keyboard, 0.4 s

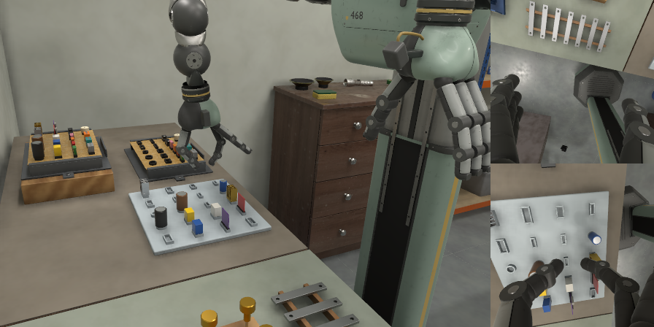R -84 338 865, 9 99 6, 90 -11 41, 21, tips 0 -20 145, 23 103 129, 0 19 146, -23 102 129. L 228 161 491, 1 100 -1, -55 1 84, 126, tips 0 76 145, 23 -74 147, 0 -74 147, -23 -74 147. Base. Camera 433, 1 37 93, 100 -3 0

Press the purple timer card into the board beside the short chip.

R> d35 f6 s83
